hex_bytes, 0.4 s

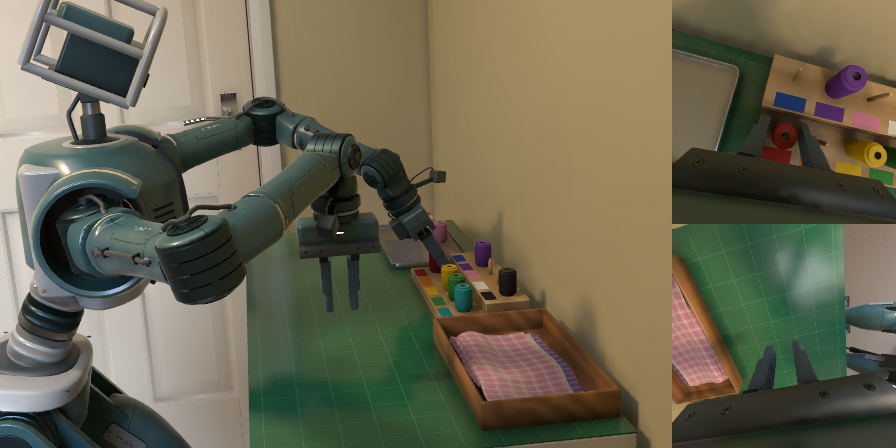R -19 450 1288, 0 100 0, -100 0 -9, 24. L 166 539 1758, 49 87 6, 12 0 -99, 39. Base. Camera 582, -1 25 97, 100 6 0

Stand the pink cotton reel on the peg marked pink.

800800800800800800C81852801770800800800A55800800800
